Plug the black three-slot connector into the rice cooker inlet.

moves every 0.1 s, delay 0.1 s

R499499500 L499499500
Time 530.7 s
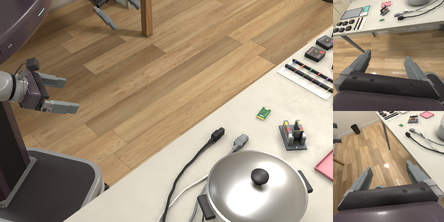C546 R435698459573554541546504411094e409603415 L469698549568559456429536439094e445599586

B502501498
B509504494
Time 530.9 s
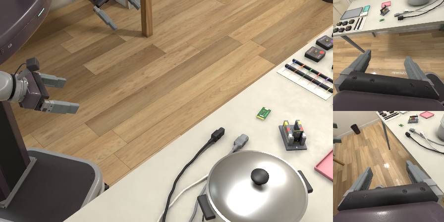C546 R435698459573555541546504411094e409603415 L469698549568559456429536439094e445599586

B518508489
B528512483
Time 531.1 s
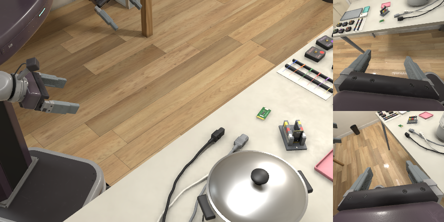C546 R436698459574554540545504411094e409603415 L471698548567558455429536440094e447599586

B537515477
B544518472
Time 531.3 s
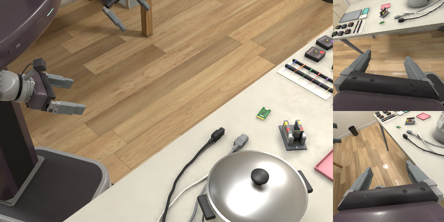C546 R442698458575554538543504410094e413603414 L479698546566558453427536442094e455599585

B550520468
B556522464
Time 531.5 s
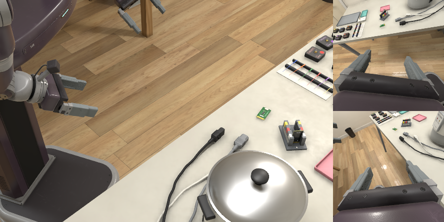C546 R451698456576554534539504408094e419603414 L492698542564559450424536445094e468599582

B560524461
B564526459
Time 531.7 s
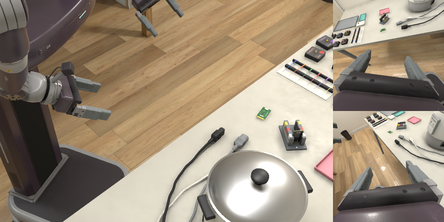C546 R460698452578554530533504406094e426603412 L506698537561559447422536449094e484599578

B566526458
B565525459
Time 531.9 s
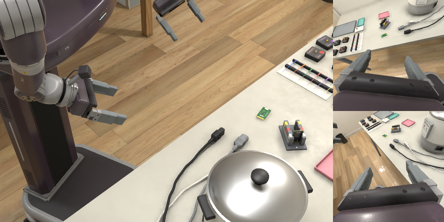C546 R472698448580554525528504404094e435603411 L523698530558559443419536454094e502599572

B564525459
B560525461
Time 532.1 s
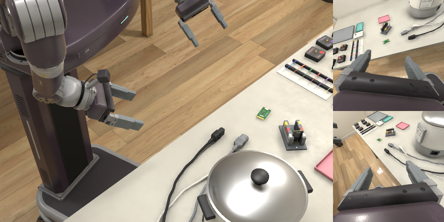C546 R483698443581555520522504402094e443603408 L539699522554559440416535459094e520599565

B556523464
B551521468
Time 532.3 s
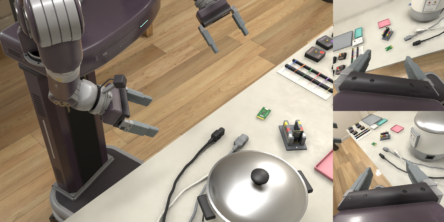C546 R492699438582555516516504401094e451603405 L553699513550559437414535464094e537599558

B545518472
B537515476
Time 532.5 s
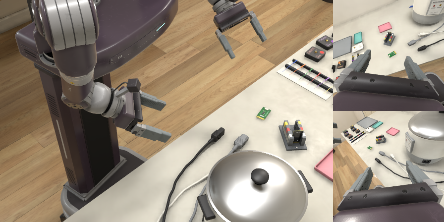C546 R500698434583555512512504401094e458603403 L564699506547559434412535468094e551599551

B529512481
B519508487
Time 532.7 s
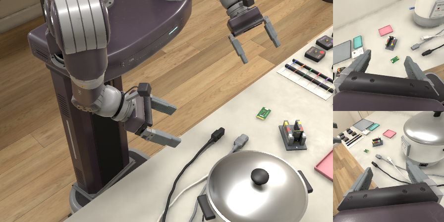C546 R506699430583555509508504400094e462603400 L572699500545559433411535471094e562599545

R497499501 B510504494
hold
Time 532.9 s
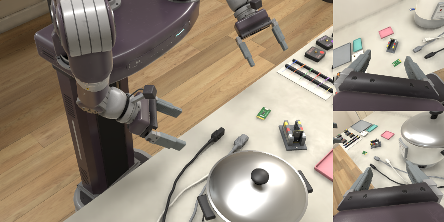C546 R508699429583555508507504400094e465603399 L575699497544559432410535473094e567599542

hold
hold
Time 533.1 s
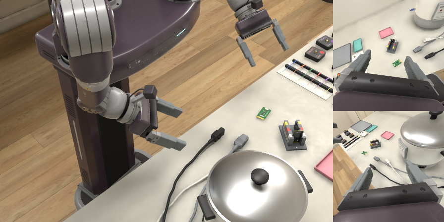C546 R508698429583555508506504400094e465603399 L575698497544559432411535473094e568599541

hold
hold
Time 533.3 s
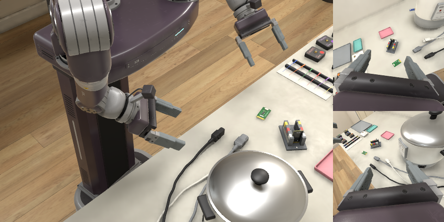C546 R508698429584554508507504400094e465603399 L575698497544559432411536473094e568599541

hold
hold
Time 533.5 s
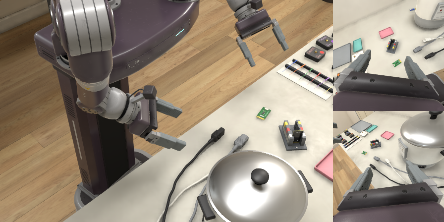C546 R508699429583555508507504400094e466603399 L575698497544559432411535473094e568599541

R499499500499500500460 L499499500500500500460
R500500498497498499460 L499501499501503500460
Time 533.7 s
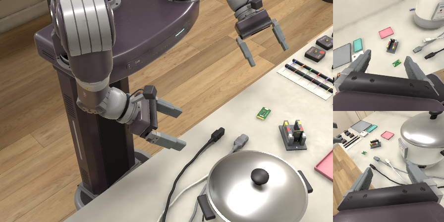C546 R508698429583555508507504400094e466603399 L575698497544559432411535473093e568599541

R502502496494497497461 L498503497503506500465
R503503493490495495500 L498505494504508501500
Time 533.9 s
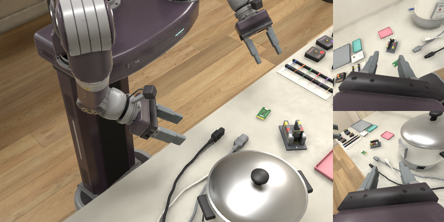C546 R508699428584554508508501400054e466603399 L575699497542559432410536476044e568599541

R503503492487493495500 L497507492505510502500
R503504491486492494500 L496508491506512502500
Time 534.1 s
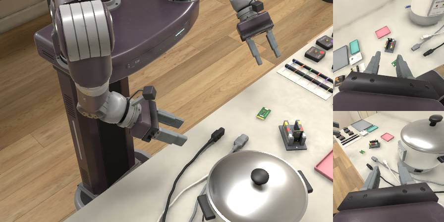C546 R509700426586551507512493401050e465606398 L575700495537562431408536482044e568598539

R504504492485492494500 L495509491506513502500
R503504494485493494500 L493510490505513502500
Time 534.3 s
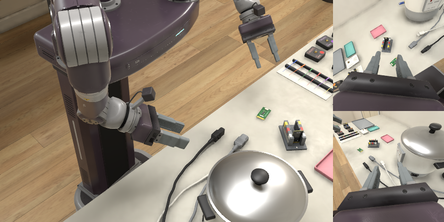C546 R510701424587548507518482403050e464608397 L574702493530566431407535493044e569597536

R502504496485492494500 L492510490505513503500
R501504498484492493500 L490511490506513503500
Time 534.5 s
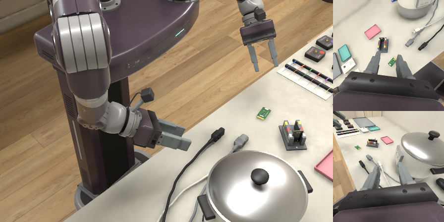C546 R511702423589545507522470407050e464611396 L572705491522569431406533503044e570597533

R500504500484492493500 L488512490506513503500
R499504501485492494500 L486513489505513504500
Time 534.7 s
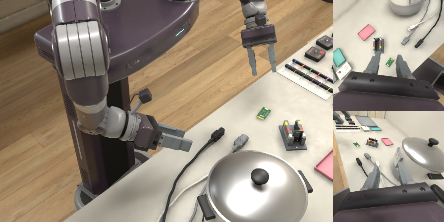C546 R511703423591541507525458413050e463614396 L570707488514572432406531513044e571597529

R499504503485492494500 L485512488505513505500
R498504505485492494500 L483513488505512505500
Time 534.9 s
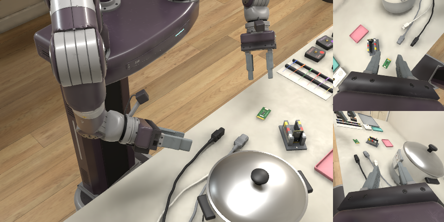C546 R511704423592537508529448420050e461617395 L568710486505575434407527523044e572598525

R497504507485492494500 L482514488504512505500
R496504509485492494500 L480515487504513505500
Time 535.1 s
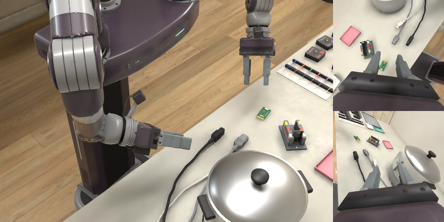C546 R511705424594534510530438428050e460620395 L564713483497577437408522532044e573600520

R496504511485492494500 L479515487504513506500
R495504513485492494500 L478515487504512506500
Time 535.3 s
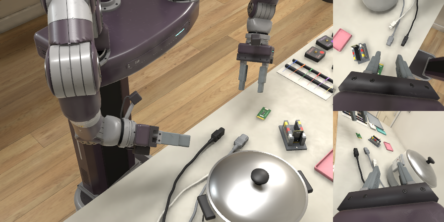C546 R510706426594531512531428437050e458623394 L560717480487579440411518542044e574602515

R494504514485492493500 L478515486503512506500
R493504516485492494500 L476516487503512506500
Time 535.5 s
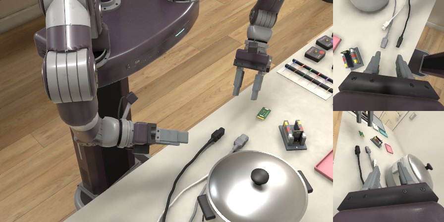C546 R509707429595527514531420448050e457627394 L556720477479580444414512550044e574605509

R494504516486493494500 L476515487503512506500
R494504515488493495500 L479513489502510506500
